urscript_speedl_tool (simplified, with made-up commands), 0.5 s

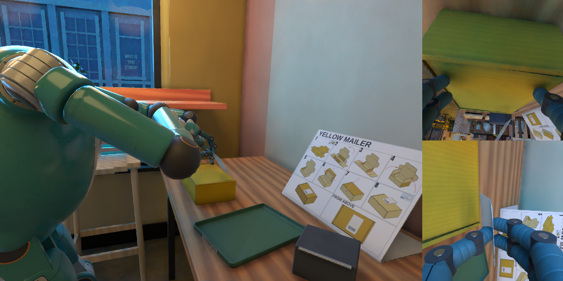R 4 214 853, 72 61 33, 55 -79 26, 0, tips 0 -7 144, 12 6 146, -12 6 146. L -43 305 1010, 24 76 -60, 91 3 40, 100, tips 0 59 145, 12 -59 146, -12 -58 147. Base. Camera 401, 1 20 98, 100 -3 0

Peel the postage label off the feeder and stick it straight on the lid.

right: speedl(in_tool([0.145, -0.013, -0.001, -0.15, -0.12, 0.09]), a=5)
right: rq_move(255)
right: set_thumb([0.000, 0.000, 0.000])
right: set_index([0.000, 0.000, 0.000])
right: set_middle([0.000, 0.000, 0.000])
left: speedl(in_tool([0.000, 0.000, 0.000, 0.00, 0.00, 0.00]), a=5)
left: rq_move(52)
left: set_thumb([0.000, 0.000, 0.000])
left: set_index([0.000, 0.003, 0.001])
left: set_middle([0.000, 0.000, 0.000])
set_base([0.000, 0.000, 0.000])
